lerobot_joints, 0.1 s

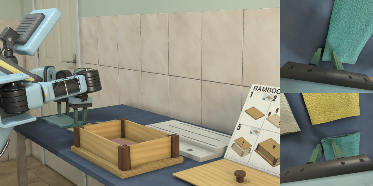R joints 130 -2 -99 74 -77 85 -16, 503 73 17, -9 -1 -100, -100 -1 9, 34. L joints 121 52 -87 104 92 -94 -38, 506 273 17, -8 0 -100, -100 0 8, 33. Torso joints 295. Base. Camera -410 -1751 503, 57 81 -17, 81 -58 -2
{"right_j1.pos": 129.9, "right_j2.pos": -1.9, "right_j3.pos": -98.9, "right_j4.pos": 73.7, "right_j5.pos": -77.0, "right_j6.pos": 85.0, "right_j7.pos": -16.2, "right_grip.pos": 31, "left_j1.pos": 120.9, "left_j2.pos": 52.3, "left_j3.pos": -86.7, "left_j4.pos": 104.1, "left_j5.pos": 92.1, "left_j6.pos": -93.9, "left_j7.pos": -38.1, "left_grip.pos": 30, "t1.pos": 295.0, "forward.pos": 0.0, "left.pos": 0.0, "turn_left.pos": 0.0}

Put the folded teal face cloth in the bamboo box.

{"right_j1.pos": 129.7, "right_j2.pos": -1.9, "right_j3.pos": -99.1, "right_j4.pos": 73.8, "right_j5.pos": -77.1, "right_j6.pos": 84.8, "right_j7.pos": -16.1, "right_grip.pos": 27, "left_j1.pos": 120.9, "left_j2.pos": 52.3, "left_j3.pos": -86.7, "left_j4.pos": 104.1, "left_j5.pos": 92.0, "left_j6.pos": -93.8, "left_j7.pos": -38.1, "left_grip.pos": 27, "t1.pos": 294.9, "forward.pos": 0.0, "left.pos": 0.0, "turn_left.pos": 0.0}
